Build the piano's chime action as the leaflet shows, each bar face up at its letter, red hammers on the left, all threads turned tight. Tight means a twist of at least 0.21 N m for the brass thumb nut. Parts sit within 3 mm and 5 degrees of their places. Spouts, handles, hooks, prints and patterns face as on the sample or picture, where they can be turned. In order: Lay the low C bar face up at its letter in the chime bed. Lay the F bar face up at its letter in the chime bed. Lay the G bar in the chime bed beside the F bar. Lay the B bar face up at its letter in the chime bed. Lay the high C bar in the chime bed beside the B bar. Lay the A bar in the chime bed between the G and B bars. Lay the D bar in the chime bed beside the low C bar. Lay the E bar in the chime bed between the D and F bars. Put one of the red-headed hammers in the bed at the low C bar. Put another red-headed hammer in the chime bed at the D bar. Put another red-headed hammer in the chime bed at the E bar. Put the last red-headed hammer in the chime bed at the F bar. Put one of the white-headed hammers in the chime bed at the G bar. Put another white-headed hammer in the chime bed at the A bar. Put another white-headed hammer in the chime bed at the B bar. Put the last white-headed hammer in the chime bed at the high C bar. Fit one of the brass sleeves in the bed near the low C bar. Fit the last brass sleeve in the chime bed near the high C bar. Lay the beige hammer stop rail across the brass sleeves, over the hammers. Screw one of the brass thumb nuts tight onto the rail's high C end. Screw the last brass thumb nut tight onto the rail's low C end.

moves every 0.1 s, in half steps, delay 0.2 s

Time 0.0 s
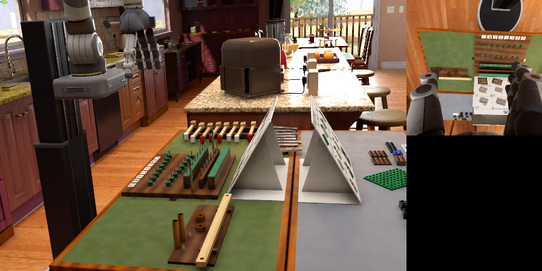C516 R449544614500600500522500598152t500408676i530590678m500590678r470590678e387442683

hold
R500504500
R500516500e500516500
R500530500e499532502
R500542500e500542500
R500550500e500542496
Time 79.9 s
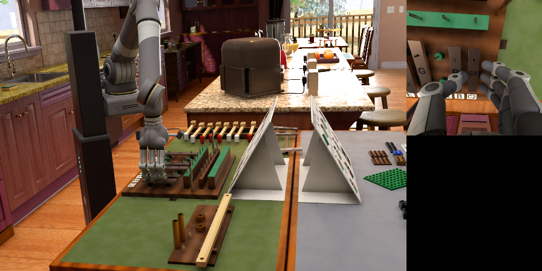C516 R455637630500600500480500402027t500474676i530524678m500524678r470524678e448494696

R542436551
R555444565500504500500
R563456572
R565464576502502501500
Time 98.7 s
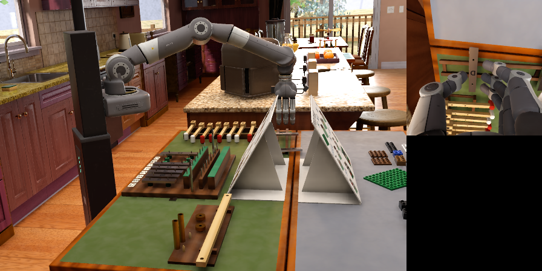C516 R588632769500600500484500401030t500472676i530526678m500526678r470526678e496528772

R475540504t500505500i500496500m500495500r500495500
R483540502t500505500
R492534502t500502500m500499500r500499500
R497526501500498500500t500506498i500495499m500496499r500496499
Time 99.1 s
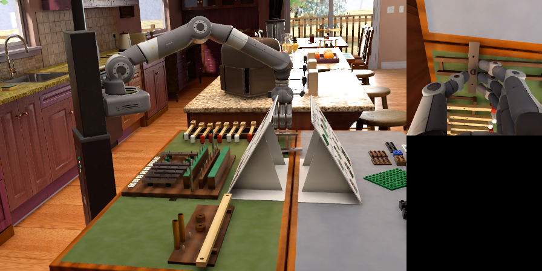C516 R584639770500600500484500401017t500478676i530518678m500518678r470518678e495527773

R497518501t500502499i500498499m500498499r500498499
Rt500506498i500497499m500497499r500496499
Rt500500501i500502500m500501500r500501500
Rm500502501r500502501
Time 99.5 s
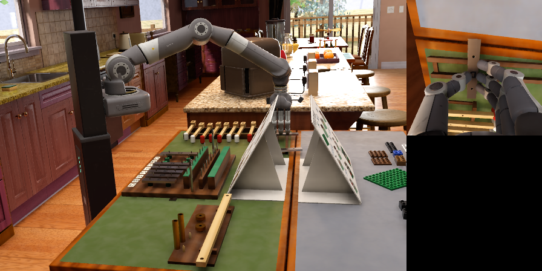C516 R583645770500600500485500401008t500483675i530514678m500514678r470514678e496529774

hold
Rt500502501i500496500m500497500r500497500
Rt500503501m500495500r500495500
Rt500504500m500495500r500495500
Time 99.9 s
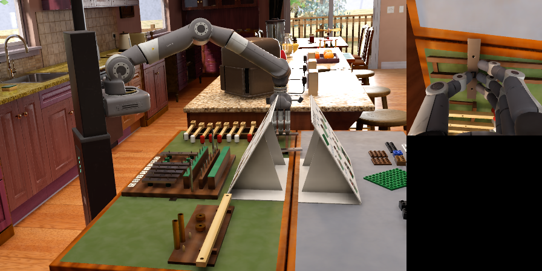C516 R583645770500600500485500401007t500484675i530515678m500515678r470515678e496529774

Rt500505500i500495500m500495500r500495500
Rt500501500i500499500m500499500r500499500
R500504500t500506497i500497498m500497498r500497498
Rt500512494i500495497m500494497r500494497
Rt500515493i500493497m500492497r500492497
Rm500492497r500492497
R500502500
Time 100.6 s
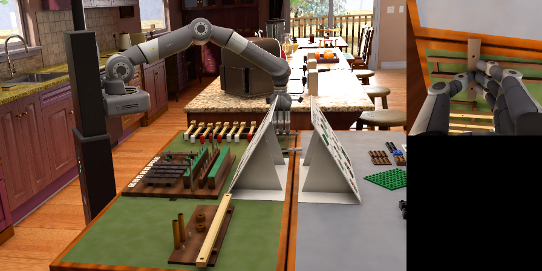C516 R583644770500600500485500401003t500486676i530512678m500512678r470512678e496529774

hold
R500500500
hold
R500496500
R500490500
R500480500
R500474500
R501476498
R501482498
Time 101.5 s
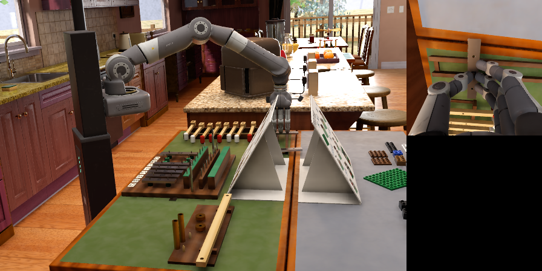C516 R583642770500600500485500401003t500486676i530512678m500512678r470512678e495528774

R500490500
hold
hold
hold
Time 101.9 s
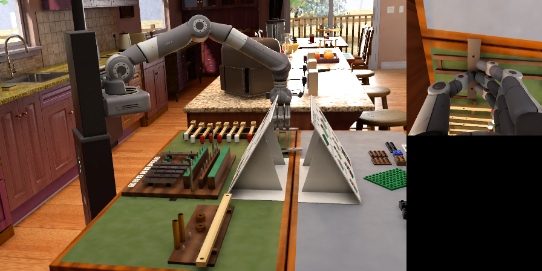C516 R583639770500600500485500401003t500486676i530512678m500512678r470512678e494526774

R497488501
R490474501500496500500
R467462506500484500500e474446497
R442458509500472500500
